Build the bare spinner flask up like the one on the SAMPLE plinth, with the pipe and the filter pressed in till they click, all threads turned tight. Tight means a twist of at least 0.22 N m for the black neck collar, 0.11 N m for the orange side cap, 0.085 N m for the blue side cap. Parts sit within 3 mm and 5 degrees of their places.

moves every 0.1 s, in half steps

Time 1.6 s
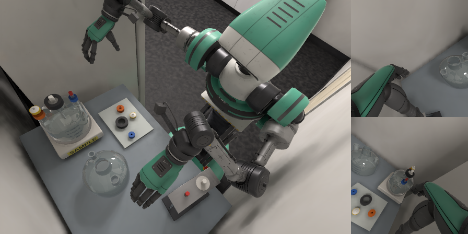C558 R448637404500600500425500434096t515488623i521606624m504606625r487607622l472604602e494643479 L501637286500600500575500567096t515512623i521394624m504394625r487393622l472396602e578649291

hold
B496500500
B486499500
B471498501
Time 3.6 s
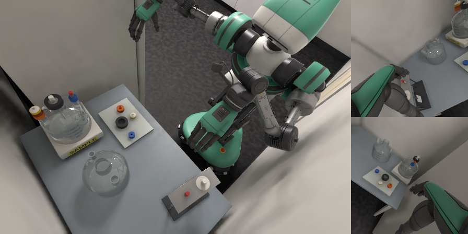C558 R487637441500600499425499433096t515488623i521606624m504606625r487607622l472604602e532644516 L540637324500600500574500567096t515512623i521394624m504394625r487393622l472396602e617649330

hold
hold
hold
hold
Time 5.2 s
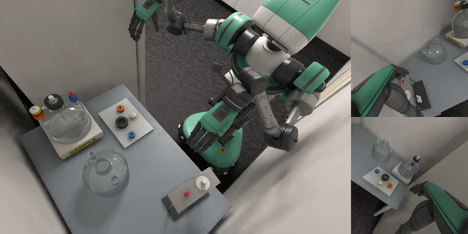C558 R487637441500600499425500433096t515488623i521606624m504606625r487607622l472604602e523660499 L540637324500600500574500567096t515512623i521394624m504394625r487393622l472396602e617649330

R485478460500482500500e487464489 L469508522506506515500e505508497
R473456421500466500500e472440456 L435518544510514531500e502526504
R466450391500462500500e464432431 L427530563517512539500e499550510
R467462372498466501500e467436420 L439538577520506541500e508560507
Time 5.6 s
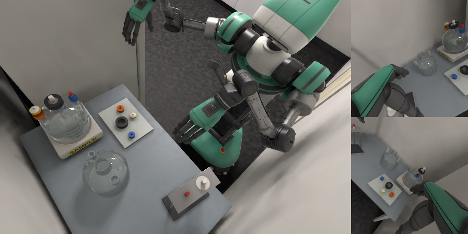C558 R481630425501600500441501419096t515488623i521606624m504606625r487607622l472604602e518650491 L528641334480598509577510563096t515512623i521394624m504394625r487393622l472396602e617653331

R472478362499472503500e476450410 L458550587524498539500e516572505
R482488359499476503500e483466398 L475554591527494537500e518580513
R500510359498478501500e490486398 L487562594531488536500
R515528362498478501500 L498566592530482534500
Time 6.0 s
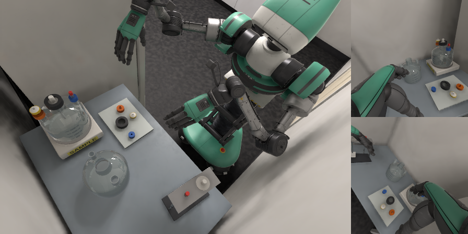C558 R479630397501600500455501411096t515488623i521606624m504606625r487607622l472604602e515642471 L522652353455586524569517570096t515512623i521394624m504394625r487393622l472396602e620669333

R535550376498480501500 L510570588529478532500
R553570393498480501500 L521572584530474529500
R561594421498484501500 L529570578531472527500
R560608447498486501500 L535570572528470526500
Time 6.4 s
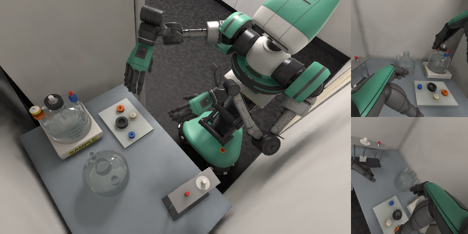C558 R489645377500600501467500406096t515488623i521606624m504606625r487607622l472604602e515649461 L525666369433569529551514585096t515512623i521394624m504394625r487393622l472396602e627689342

R540582473 L543570566526468522500e547574552
R518538490 L551566559525466521500e548564551
L555560550525466516500e548556551
L558556543526468513500e548548551
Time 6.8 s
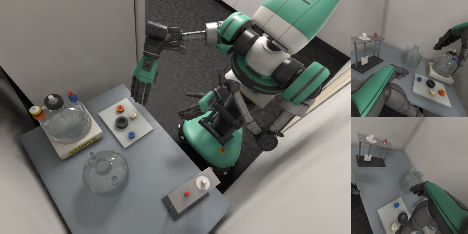C558 R493653375500600500469500405096t515488623i521606624m504606625r487607622l472604602e516656463 L535678380419554522529504596096t515512623i521394624m504394625r487393622l472396602e637702353

L560548538524470510500
L558540532523472505500
L540526519517482502500
L517512507
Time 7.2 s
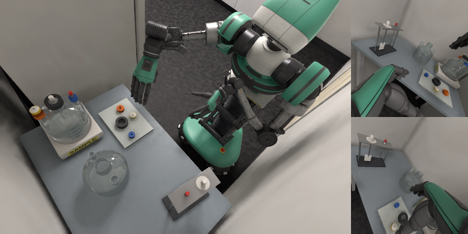C558 R493653375500600500469500405096t515488623i521606624m504606625r487607622l472604602e516656462 L545685386413547516513491599096t515512623i521394624m504394625r487393622l472396602e646709362

hold
L499500498499500498500
hold
hold
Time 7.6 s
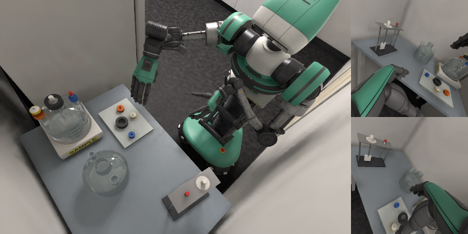C558 R493653375500600500469500405096t515488623i521606624m504606625r487607622l472604602e516656463 L545685385414548516513491599096t515512623i521394624m504394625r487393622l472396602e646710362

B502498506
B505493517
B510486533
B515480547
